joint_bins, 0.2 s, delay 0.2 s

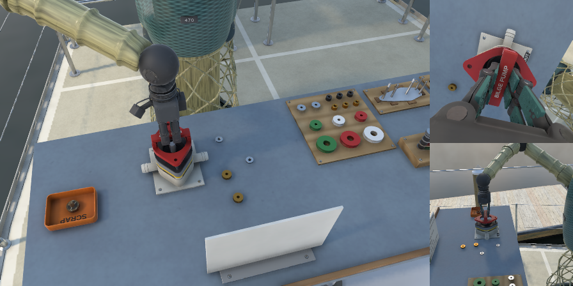R joints 124 33 58 108 114 71 -34, 693 -79 156, 0 0 -100, -99 -14 0, 21. Torso joints 597. Base. Camera 1305 -17 879, -62 6 -78, 10 100 0

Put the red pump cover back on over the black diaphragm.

128 128 128 129 127 127 128 1 128 128 128 128
